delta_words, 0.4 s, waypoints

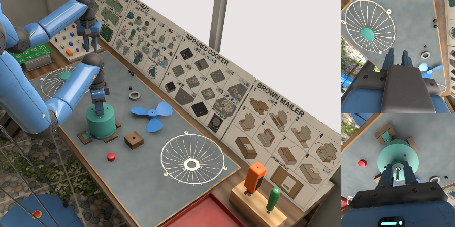R -252 997 1044, 0 100 0, -29 0 96, 30. L -322 922 1355, 0 100 -1, 100 0 -3, 24. Base. Camera 1131, 2 70 72, 100 -3 0

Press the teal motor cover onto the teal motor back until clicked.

R down 10 close 30 L right 0 B500500500
